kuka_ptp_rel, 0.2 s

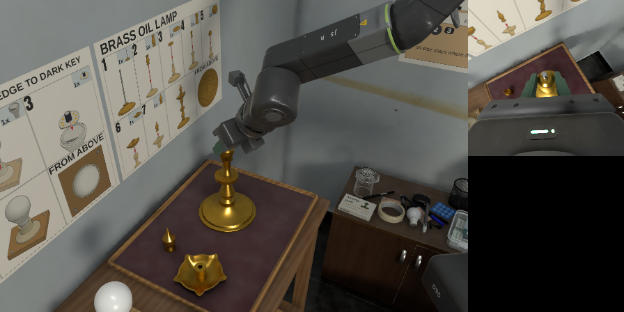R joints 35 35 85 147 -28 49, 556 -349 204, 33 -54 -77, -85 -52 0, 35. Torso joints 415. Camera 615 351 693, -9 -80 -59, -99 11 0

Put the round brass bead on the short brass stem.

PTP_REL {A1 0.03, A2 0.53, A3 0.16, A4 -0.57, A5 0.51, A6 0.71}
GRIP(49.9)
